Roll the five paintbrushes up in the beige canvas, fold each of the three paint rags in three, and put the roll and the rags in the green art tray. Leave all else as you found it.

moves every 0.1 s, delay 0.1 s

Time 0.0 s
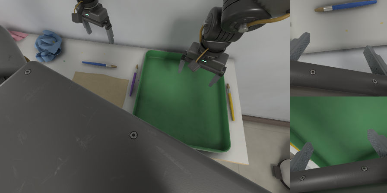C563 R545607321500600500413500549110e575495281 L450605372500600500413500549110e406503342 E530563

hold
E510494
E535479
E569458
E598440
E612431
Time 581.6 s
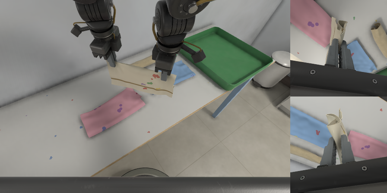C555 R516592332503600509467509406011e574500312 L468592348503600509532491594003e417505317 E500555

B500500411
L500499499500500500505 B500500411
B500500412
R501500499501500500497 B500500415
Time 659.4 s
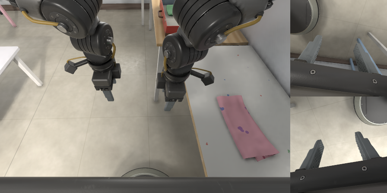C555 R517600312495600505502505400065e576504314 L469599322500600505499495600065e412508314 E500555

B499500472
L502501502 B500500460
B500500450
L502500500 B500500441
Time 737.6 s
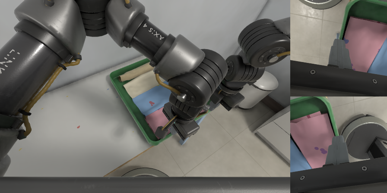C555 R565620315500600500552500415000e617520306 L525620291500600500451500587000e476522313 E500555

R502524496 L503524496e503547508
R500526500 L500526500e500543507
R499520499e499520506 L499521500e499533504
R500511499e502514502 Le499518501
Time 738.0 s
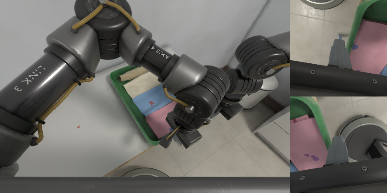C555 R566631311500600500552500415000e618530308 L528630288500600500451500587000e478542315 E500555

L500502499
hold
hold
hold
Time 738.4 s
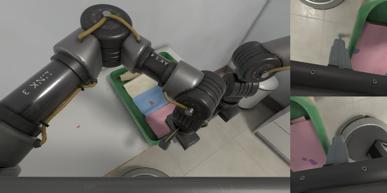C555 R566632311500600500552500415000e618531309 L528631288500600500451500587000e478542316 E500555

hold
hold
hold
R499500500
hold
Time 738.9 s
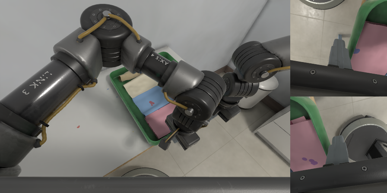C555 R566632311500600500552500415000e618531309 L528631288500600500451500587000e478542316 E500555

hold
hold
R499500502 L499500502e499496500
R497500504 L497500504e497493501
R496500505 L496501506e497490501
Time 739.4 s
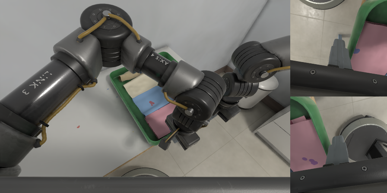C555 R566631312500600500552500415000e618530309 L527631288500600500451500587000e478541316 E500555

R496500506 L496501506e497491501
R497500505 L497500505e496494502
R498500504 L497500504e496499502
R498500504 L497499504e496499502
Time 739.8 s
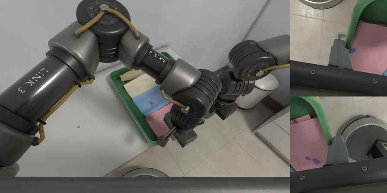C555 R565632314500600500552500415000e617531310 L526632290500600500451500587000e477539316 E500555

R497500504 L497500504e496498502
R497500504 L497500504
R497499504 L497500504
R497499504 L498500504
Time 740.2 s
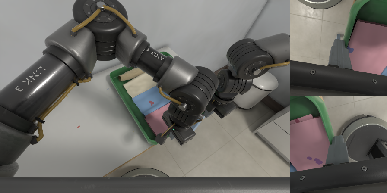C555 R564632315500600500552500415000e616531311 L525632292500600500451500587000e476538317 E500555

R497500504 L498500504
R497500505 L498500504
R497500505 L497500504
R497500505 L497500505
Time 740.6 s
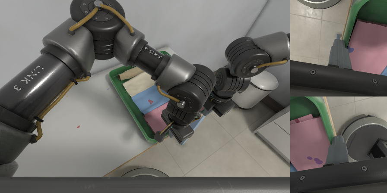C555 R563632317500600500552500415000e614531311 L524632293500600500451500587000e474538317 E500555

R497500504 L497500505
R497500504 L497500504
R497500504 L497500504
R498500504 L498500504
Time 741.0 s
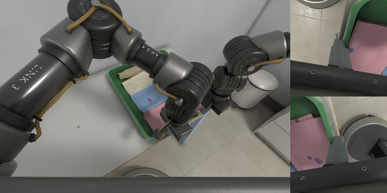C555 R562632319500600500552500415000e613531312 L523632295500600500451500587000e473538318 E500555

R498500504 L498500504
hold
hold
hold
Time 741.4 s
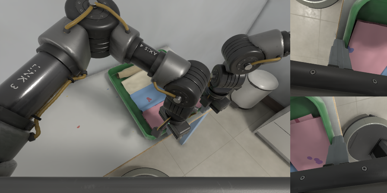C555 R561632320500600500552500415000e613531312 L523632296500600500451500587000e472538318 E500555

hold
R501497497 L501497497
R503495494 L503495494
R504493492 L504493492
R505491492500500500509 L504491492500500500509
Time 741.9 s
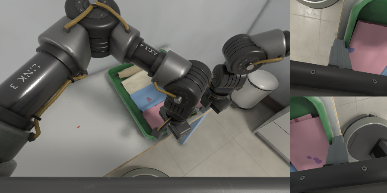C555 R562631318500600500552500415000e614530311 L523631295500600500451500587000e473537318 E500555

R504480494 L502481495
R504469495500500500515 L498470497500500500515
R504462496e506469487 L496462497e493461494
R504463495500500499507 L493462497500500500507e491457494
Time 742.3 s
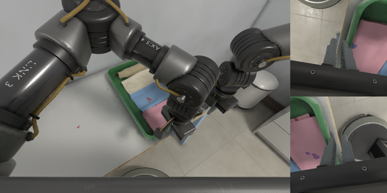C555 R563624316499600500552500415015e616525308 L524624293500600500451500587015e473533317 E500555

R507470494499503499500 L480470501e480466499
R511477491499505500507 L464479505500500500507
R513482491499506500500 L454485508
R513483490500506500507 L452486508499500500507
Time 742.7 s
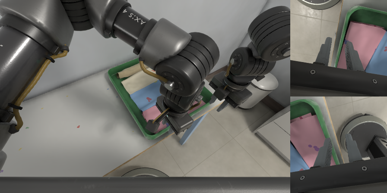C555 R567611314500600500548500413029e621514301 L514611294500600501451500587029e460518318 E500555

R514482489500507500500 L453486506
R515482488500507500506 L452486506500500501506
R514482489500506500500 L452486507e452483500
R513483489500506500507 L453486508500500501507e452475494
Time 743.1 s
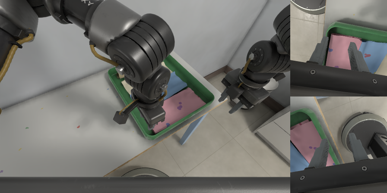C555 R572604309499600500540500409042e628511293 L496606296500600500451500587042e442514320 E500555

R514483490500506500500 L452486508e449473490
R514483489499506500507 L452485506499500500507
R514482489499506499500 L453485506
R513482490500507499507 L453485507500500500507
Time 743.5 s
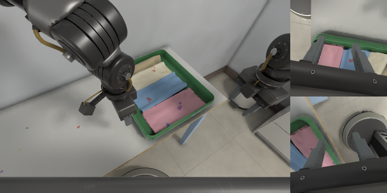C555 R578597305499600500533500406056e633509284 L477600299501600500451500587056e420506316 E500555

R513482490500507500500e507481473 L452486508
R514483489500506500507e497460465 L452486507500500501507
R514482489500506500500e487447460 L453486506
R513482490500506499500e487455462 L455487506e452491472
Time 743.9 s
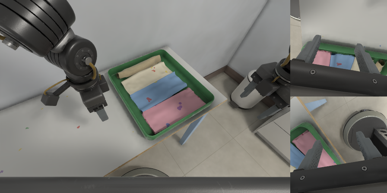C555 R583591301500600500525500403070e633496271 L459595302500600500451500587070e398504308 E500555

R508488493e493476476 L470491504e470491478
R504495497499502500500e497491490
R499497503501499501500e497494497
hold
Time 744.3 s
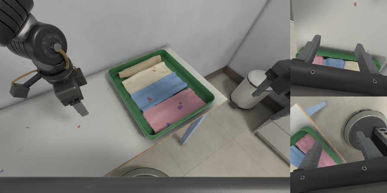C555 R586586299500600500520500402070e632489265 L449591303500600500451500587070e391502303 E500555

hold
R502503496498501499500
hold
R503503498499501500500
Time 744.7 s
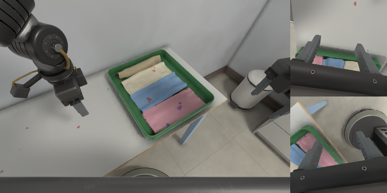C555 R586586299500600500520500402070e632489266 L449592303500600500451500587070e391502303 E500555

R501500501
hold
hold
L499500500
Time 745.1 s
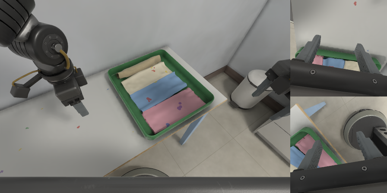C555 R586587299500600500520500402070e632489265 L449592303500600500451500587070e391502303 E500555

hold
hold
hold
hold
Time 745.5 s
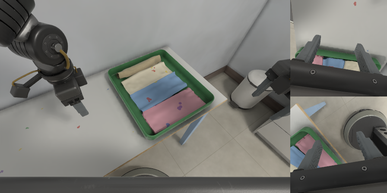C555 R586587299500600500520500402070e632489265 L449592303500600500451500587070e391502303 E500555

hold
hold
hold
hold
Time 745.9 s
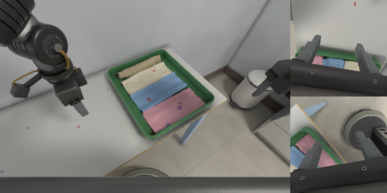C555 R586587299500600500520500402070e632489265 L449592303500600500451500587070e391502303 E500555

hold
hold
hold
hold
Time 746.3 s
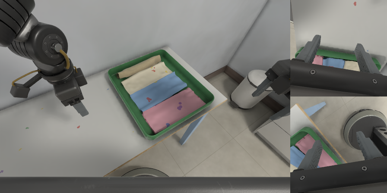C555 R586587299500600500520500402070e632489265 L449592303500600500451500587070e391502303 E500555

done
